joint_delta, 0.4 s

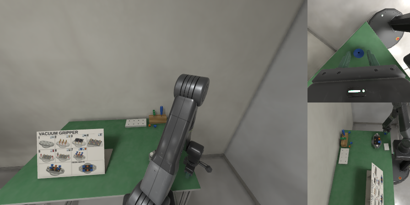R joints 42 43 118 1 19 87, 261 -264 881, 0 0 -100, -77 64 0, 50. Torso joints 533. Base. Camera -79 -9 1601, 87 -7 -49, -8 -100 0

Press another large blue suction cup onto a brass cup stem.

R500516500501483499500 B500500500
